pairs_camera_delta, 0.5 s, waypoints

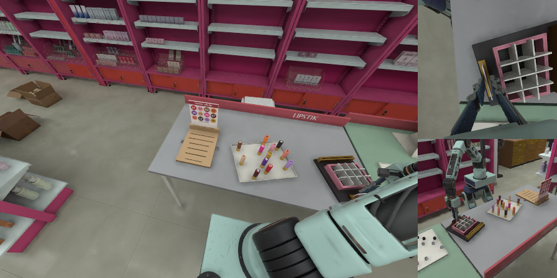R 678 233 604, 1 63 77, -6 -77 63, 16. Base. Camera 672, 0 -64 -77

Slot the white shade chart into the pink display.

position x=-9 y=-29 z=-29 | base forward=+0 left=+0 turn_left=+0.0
